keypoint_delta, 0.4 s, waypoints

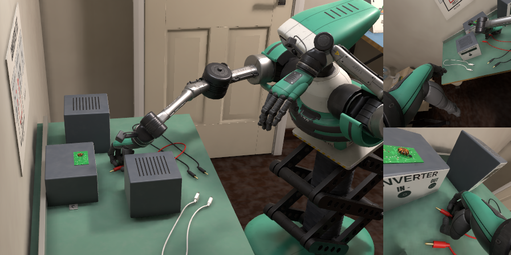R -182 933 1372, -12 99 -11, -69 0 72, 10, tips 17 29 106, 18 65 108, 7 43 74, -9 41 66, -21 39 60. L 264 657 1241, 0 100 0, 84 0 54, 96, tips 15 12 123, 21 -106 124, 4 -106 125, -13 -107 122, -28 -104 102. Base. Camera 1710, 2 49 87, 100 -5 0

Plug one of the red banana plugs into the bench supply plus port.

R501502500494499505505499493t500504500i501493500m500500500r500500500l500500500 L500500500
